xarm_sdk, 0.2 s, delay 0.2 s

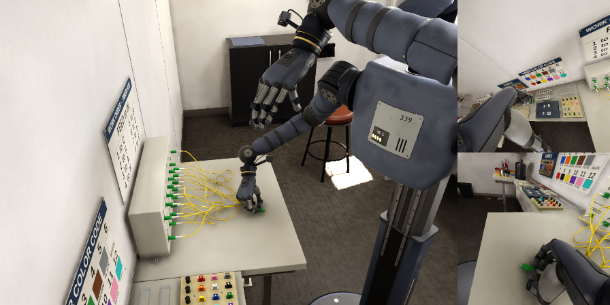R 266 -371 902, -19 39 -90, 89 45 0, 0, tips 18 35 106, 19 56 108, 6 44 67, -10 40 59, -21 39 54. L 433 -86 1471, 0 0 -100, -100 0 0, 96, tips 15 12 123, 21 -106 124, 4 -106 125, -13 -107 122, -28 -104 102. Base. Camera 863 419 1787, -44 -73 -53, -84 54 -5
right.set_servo_cartesian([266.2, -371.2, 901.9, 179.9, -25.8, 116.7])
right.set_gripper_position(0)
right.move_thumb(17.5, 35.4, 106.1)
right.move_index(18.8, 55.6, 108.2)
right.move_middle(6.4, 43.6, 67.0)
right.move_ring(-9.6, 39.8, 59.5)
right.move_little(-21.1, 39.3, 54.0)
left.set_servo_cartesian([433.2, -85.5, 1471.1, 179.9, 0.0, -90.0])
left.set_gripper_position(850)
left.move_thumb(15.1, 12.0, 123.1)
left.move_index(21.1, -105.7, 124.2)
left.move_middle(4.0, -106.2, 125.3)
left.move_ring(-12.5, -106.9, 121.6)
left.move_little(-28.1, -104.4, 102.2)
base.move(0.0, 0.0, 0.0)

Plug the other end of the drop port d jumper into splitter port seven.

right.set_servo_cartesian([262.5, -387.3, 943.8, 179.6, -25.8, 105.3])
right.move_thumb(19.6, 54.4, 95.0)
right.move_index(22.3, 37.7, 95.6)
right.move_middle(6.5, 44.6, 63.2)
right.move_ring(-9.6, 40.8, 57.1)
right.move_little(-21.1, 40.4, 52.0)
left.set_servo_cartesian([433.0, -85.5, 1471.2, 179.9, 0.0, -90.0])
